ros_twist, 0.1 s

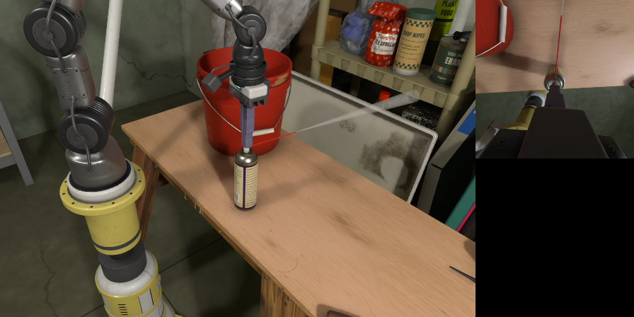R 311 32 198, 1 0 -100, 47 -88 0, 0. Camera 279 -621 615, 2 82 -58, 100 -2 1

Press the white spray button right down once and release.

twist: {linear: {x: -0.004, y: 0.000, z: -0.019}, angular: {x: 0.00, y: 0.00, z: 0.00}}
gripper: {position: 0.000}
